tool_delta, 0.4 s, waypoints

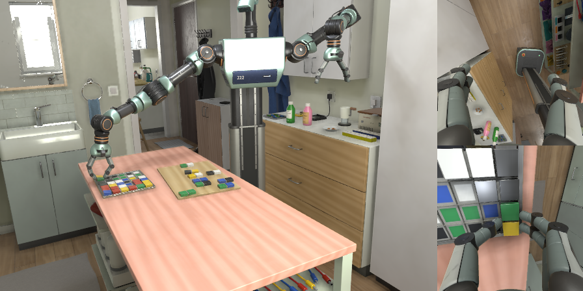R -547 531 1542, -14 99 -7, -88 -15 -45, 28, tips 0 -22 146, 12 23 146, -12 23 147. L 525 172 1744, 0 100 0, -99 0 -13, 126, tips 0 75 145, 12 -74 147, -12 -74 147. Base. Camera 564, -1 26 97, 100 4 0

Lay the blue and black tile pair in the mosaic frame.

R514483477500500493518t500490500i500508500m500508500 L500500500 B500500500
